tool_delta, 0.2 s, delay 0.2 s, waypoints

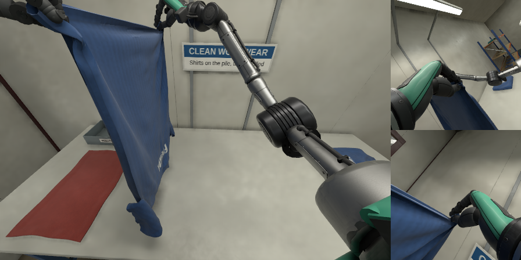R -129 -13 606, -68 51 53, -40 -86 31, 0, tips 12 36 125, 23 44 123, 7 51 127, -10 43 56, -22 42 51. L -164 -12 202, 69 63 36, -56 78 -29, 0, tips 14 -40 124, 24 -49 125, 7 -49 126, -10 -43 56, -22 -42 51. Base. Head -17 34. Camera 1421, 1 59 80, 100 -1 0

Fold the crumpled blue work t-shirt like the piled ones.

R476434494495501500500t510547473i493482489m496476483r500500500l501500500 L528515566499500501500t507457474i492521488m496523484r500500500l500500500 B500500500 E502498
